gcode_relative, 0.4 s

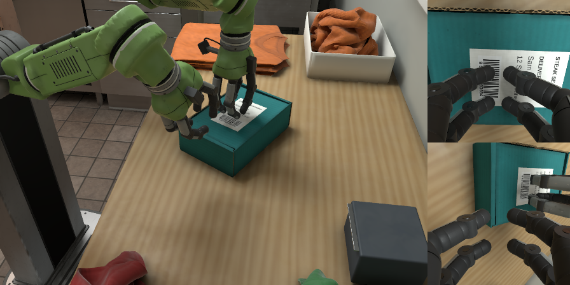R 503 -127 165, 19 54 -82, 26 78 57, 16, tips 18 -16 146, 18 16 146, -18 16 146, -18 -16 146. L 532 18 99, 0 0 -100, 37 93 0, 7, tips 18 12 147, 18 -12 147, -18 -12 147, -18 11 147. Base. Camera 709 -727 613, -22 75 -63, 96 28 0

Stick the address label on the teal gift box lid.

T1 G91 G1 X0.4 Y-0.4 Z-0.2 A0.0 B0.0 C0.0 S16.1
T2 G91 G1 X-4.8 Y-12.1 Z-12.0 A0.0 B0.0 C0.0 S7.3
